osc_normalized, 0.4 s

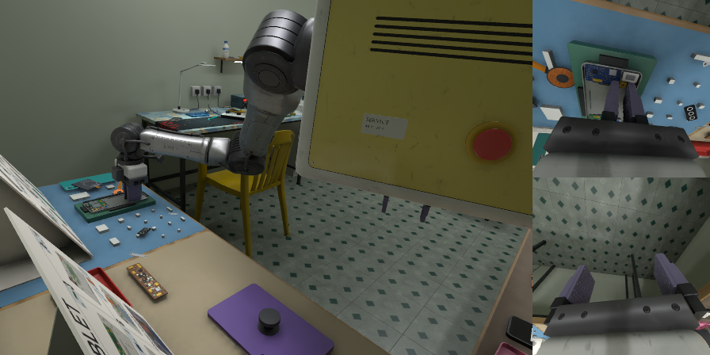R 448 -35 908, 0 0 -100, 0 -100 0, 94. L 154 694 882, 0 0 -100, -36 -93 0, 11. Base. Camera -499 28 1310, 87 34 -37, 40 -91 9

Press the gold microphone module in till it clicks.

[0.000, 0.000, 0.000, 0.000, 0.000, 0.000, -1.00, 0.000, 0.001, 0.013, 0.000, 0.000, 0.000, 0.76, 0.000, 0.000, 0.000]
